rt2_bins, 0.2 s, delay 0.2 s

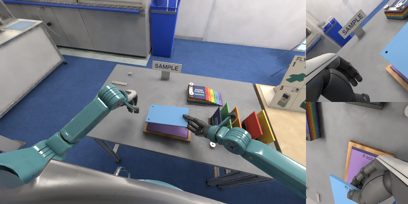R 431 -66 120, 50 86 1, 4 -2 -100, 1, tips 16 37 123, 21 52 123, 5 52 124. L 447 196 110, 0 0 -100, -100 1 0, 29, tips 15 -25 125, 21 -69 125, 4 -69 126. Base. Camera 104 16 636, 60 13 -79, 21 -98 0

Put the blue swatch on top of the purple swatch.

0 128 128 128 128 128 129 255 128 128 128 128 128 128 128 128 128 128 128 128 128 128 128 177 128 128 128 128 128 128 128 128 128 128 128 128
